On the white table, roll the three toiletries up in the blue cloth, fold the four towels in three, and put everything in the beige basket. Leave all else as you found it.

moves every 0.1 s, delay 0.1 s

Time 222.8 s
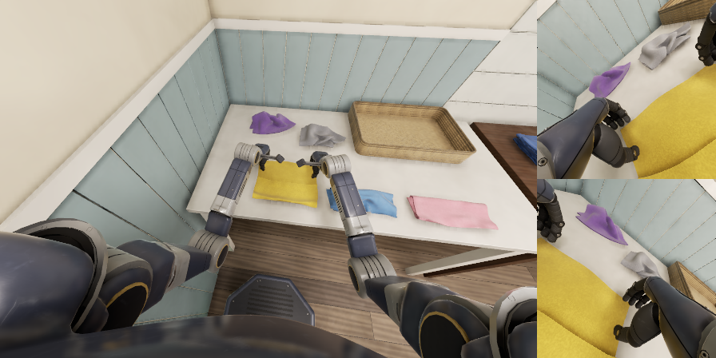C555 R552649368497600508510492599045t515516624i521577625m504577625r487578622l472579609e567619264 L498649378505600507478508403045t515483625i521423625m504423625r487422622l472421609e462620280 E508555

R501497509496501500500e505489518 L498496507496500501500
R500498505497500500500 L498498503498500501500
R500498501499500500500 L499498501499500500500
R500499499 L500499499
hold
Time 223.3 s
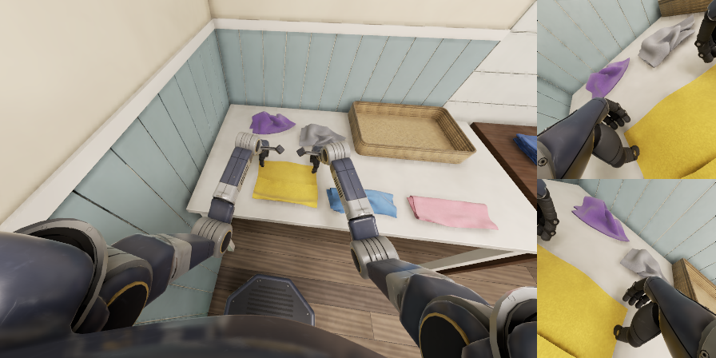C555 R552649371496600502511498599045t515516624i521577625m504577625r487578622l472579609e568616269 L498649381504600501478502403045t515483625i521423625m504423625r487422622l472421609e463617284 E508555

hold
R500504499t500506500i500496500m500495500r500495500l500495500 L500504498t500493500i500505500m500505500r500505500l500505500
R500508500 L500509497
R499509500i500496500m500495500r500494500l501495500 L501511498i500505500m500505500r500505500l500505500
R499509499t501500500i500501500m500501500 L501510499501501500500i500501500m500500501r500504500l500503500
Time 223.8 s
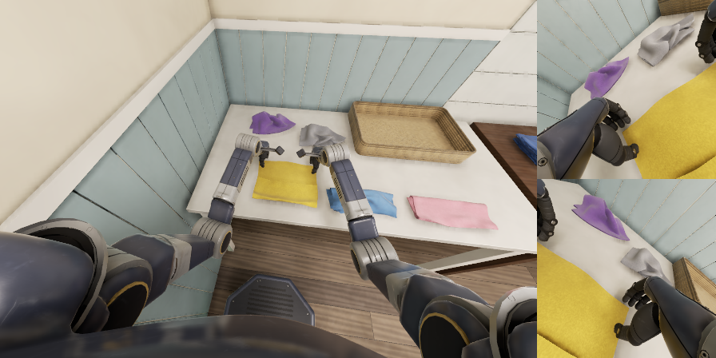C555 R552651372496600502511498599036t515521624i521573625m504573625r487573622l472575609e568617269 L498651380504600501478502403035t515477625i521428625m504427625r487427622l472425609e463618283 E508555

R500510499t500504499i500498500m500499500l500498500 L500509499t500494499i500503500m500501500
R500509499t500502500i500497500m500498500l500499500 L499509498t500498500i500501500
R500505499t500503500i500499500m500499500 Lt500494498i500504499m500503499
Rt501507499i500496500m500498500 L500501499t500503500i500501500m500502500
Rt500501500i500499500m500499500r500495500l500496500
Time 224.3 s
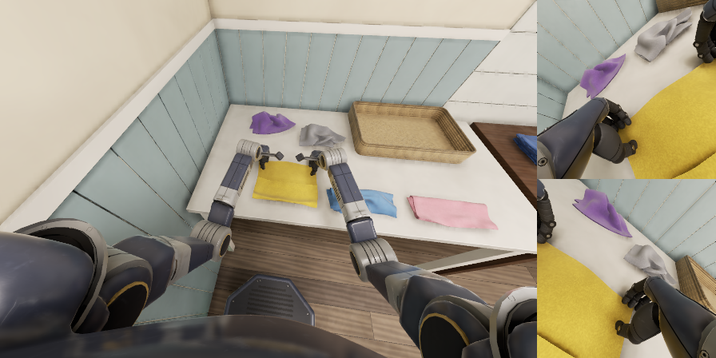C555 R552656372496600502511498599031t515525624i521571625m504571625r487571622l472572609e567617268 L498656380504600502477503403026t515471623i521431625m504430625r487430622l472427609e462619282 E508555

Rt500505499i500496500m500498500l500495500 Li500499500
R500500499t500506499i500496499m500497499r500495500l500495500 L499500499i500499500
R499501498t500504500i500497500m500498500 L499501499500499500500
R499503498t500501500m500498500r500498500l500498500 L499502499
R499503499t500498500r500498500l500498500 L500503499
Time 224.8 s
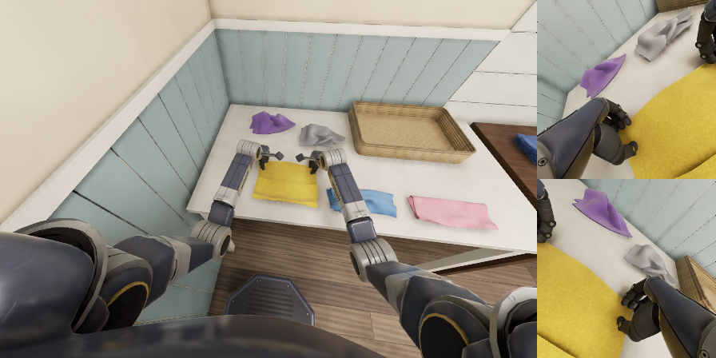C555 R552656371496600502511498599020t516532623i521566625m504568625r487565622l472567609e567617268 L498656380504600502477503403030t515476624i521430625m504430625r487430622l472427609e462619282 E508555

R499504499r500497500l500497500 L500504499
R500505499500500499500t500497501 L500505499
Ri500501500
Lt500501501
Rt500497501
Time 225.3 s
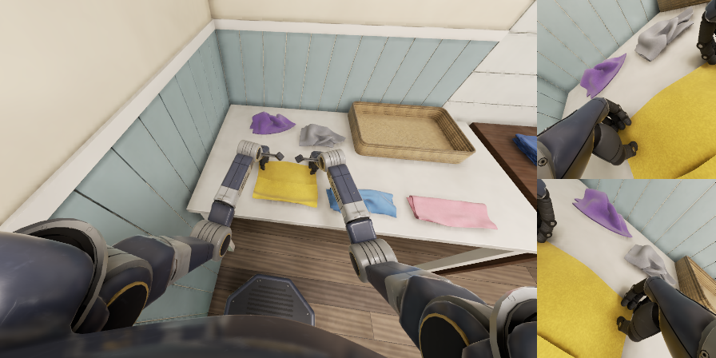C555 R553656372497600503511497599020t516531623i521565625m504567625r487562622l472564609e567618269 L498656381504600502478503403030t515476624i521431625m504431625r487430622l472427609e463619283 E508555

Lm500499501
hold
Rt500498500 Lt500496500i500503500m500503500r500504500l500504500
R500506498499500501500t500503500i500498500m500498500 L500506499499500500500t500495500i500504500m500505500r500505500l500505500
R500507498t500506499i500497500 Li500504500m500505500r500505500l500505500
Ri500497499 L499506499499500501500t501498500i500504500m500505500r500505500l500505500
R500506499498500500500t500506499i500497499m500497500r500499500l500499500 Li500504500m500505500r500505500l500505500
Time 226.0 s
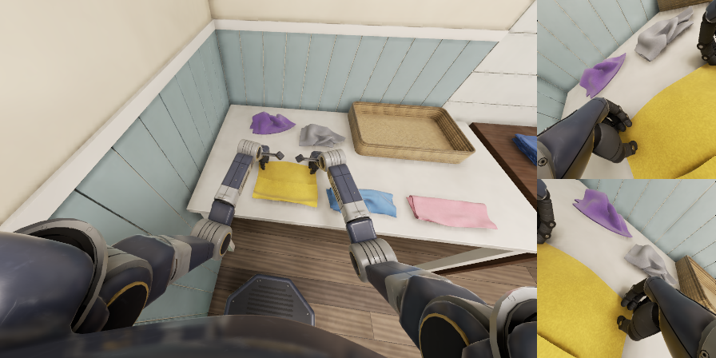C555 R552657373496600503511497599016t515534623i521564625m504566624r487562622l472564609e567618269 L498656381504600501478502403025t514474625i521434625m504435625r487435622l472433609e463618284 E508555

Ri500497499 L499505499i500504500m500505500r500505500l500505500
R500505498i500498500r500499500 Li500504500m500505500r500505500l500505500
Ri500498500m500498500r500499500l500499500 Li500504500m500505500r500505500l500505500
Rt500503499r500499500 L499504498i500505500m500505500r500506500l500505500
Ri500498500r500498500l500498500 Li500505500m500505500r500506500l500505500
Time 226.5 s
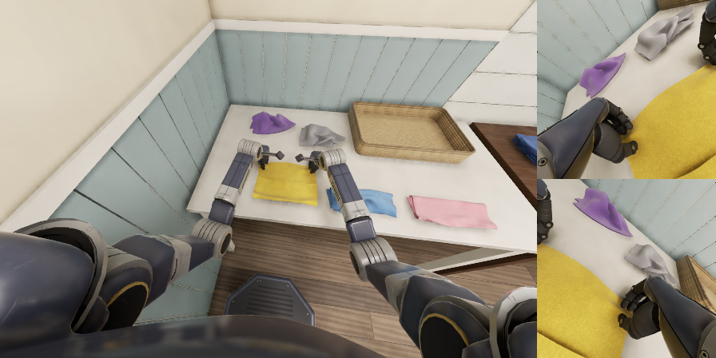C555 R552657372497600502510498599011t515537623i521561624m504564624r487560622l472562609e567617269 L498656381503600501478502403017t515474625i521441625m504444625r487444622l472442609e463618284 E508555

Rt500503499m500498500 Li500505500m500505500r500506500l500505500
Li500505500m500505500r501506500l500505500
Rm500498500 Li500505500m500505500r501505500l500505500
Rt500503500 Li500505500m500505500l500505500
Rm500498500 Li500505499m500504500
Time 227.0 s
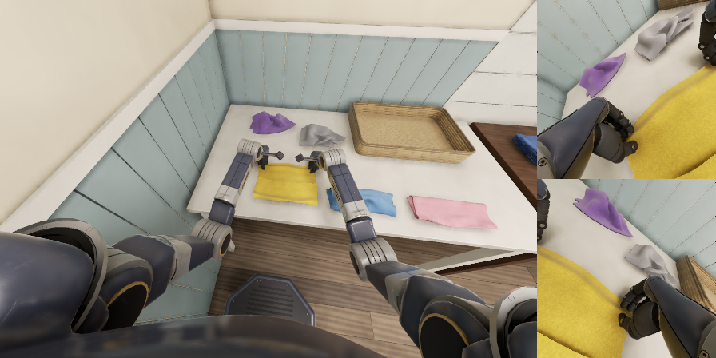C555 R552657372497600503510498599009t515537622i521560624m504563624r488559622l472560609e567617269 L498656381503600501478502403009t515474625i521449626m504451625r488452622l472449609e463618283 E508555

Ri500498500 Lt500493499i500502499m500500499
R500505498t500504499m500497500r500499500l500499500 Lt501487498i500503499m500501499
Lt501484497i499505498m500501499
Ri500497499m500496499r500498500l500499500
Rt501504499l500499500 Lt501488497m500503499
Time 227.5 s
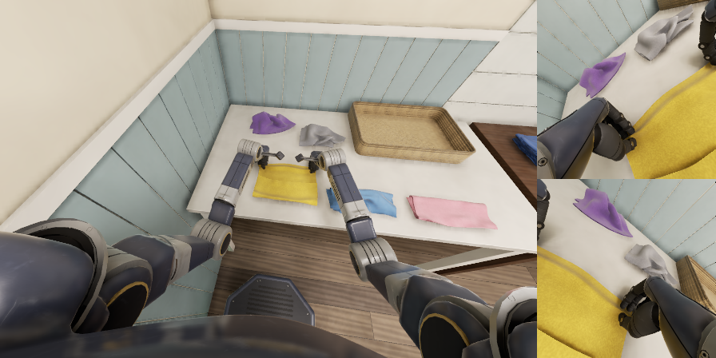C555 R552656372496600503510498599008t515538623i521559624m504562625r488557622l472559609e567617269 L498656381503600501478502403003t515469625i520450625m504452625r488453622l472451609e463618283 E508555

Li500506498
L499504499t501488497
hold
Rt500504499 Lt501487497i499506498
R501502497t500507498i500496499m500496499 L499502499t501484495i499508497m501504499
R501498497t500508497 L499498498500501500500t501483495
R501495497i500495499l500499500 L499494498i499509497
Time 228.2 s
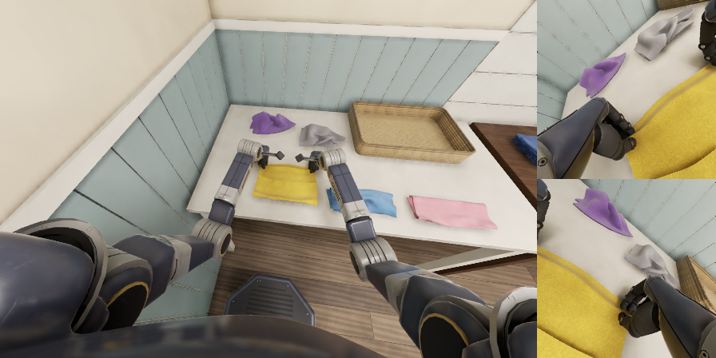C555 R552656372496600502510498599004t516540622i521559624m504560624r488556622l472559609e567617269 L498656381503600501477501403002t515469625i521451625m504453625r488453622l472451609e463618283 E508555

R501491497t500506498r500499500 L499491497t502482495m500505498
R500492497m500498500 L499492498
hold
Ri499495498r500499500l501499500 L500498499
Rt500506498i499494498m500498499 Li499510496
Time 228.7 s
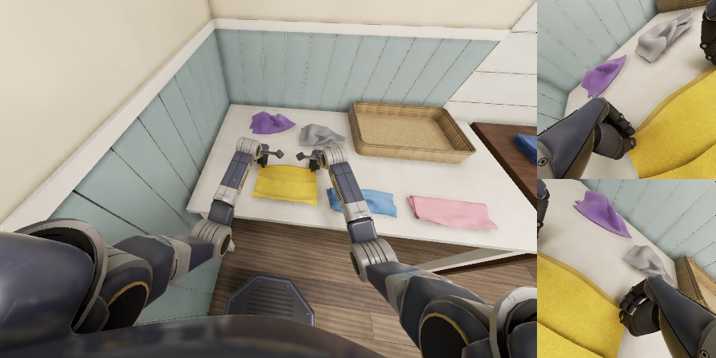C555 R552654371496600502511499599001t516542622i521558625m504558624r488555622l472558609e567617268 L498653380503600501477502403002t515468625i521451625m504452626r488453622l472451609e463618283 E508555

hold
R500499499
Lt502482494
R500496498501500500500 L499497498501500499500
R500492497502500500500 L499492496502500499500
R499488494503500499500 L499488494503500499500
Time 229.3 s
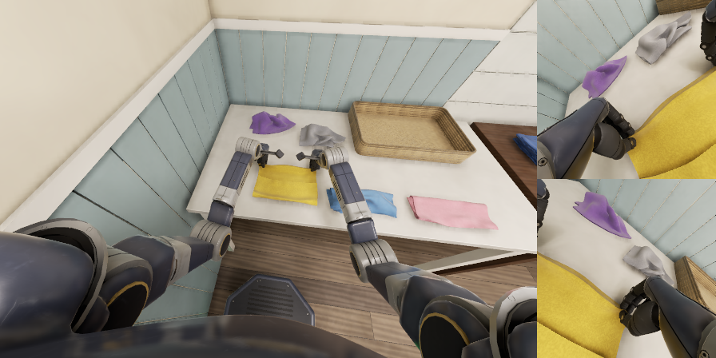C555 R552653370496600502511498599001t516542622i521558625m504558624r488555622l473557609e567618268 L498652380504600502477503403002t515468625i520451625m504452626r488453622l472451609e462618282 E508555

R499484492504500499500l500499500 L500485492504500499500
R499484490504500500500 L500485491504500499500
R499486489505500500500m500498500 L499487489503499499500
R498488488505500499500 L498488488504499499500
R497489487505500499500 L498490487505500499500
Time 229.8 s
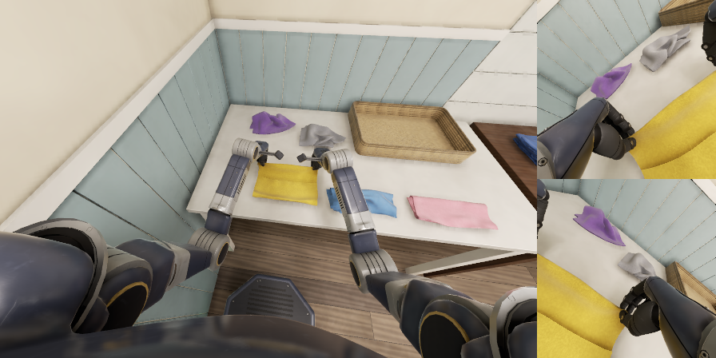C555 R552645366497599511511489599001t516542622i521558625m504558625r488555622l473556609e567620262 L498645375506599509478510403002t515468625i520451625m504452626r488453622l472451609e461621277 E508555

R497490485506500500500r500499500 L498490485506500499500
R497491483506500500500m500498499 L497491483506500499500
R498493482506500499500t500506498 L497493482506500499500
R497494482506500499500 L497494482506500498500
R497496482506500499500 L497496481506500498500
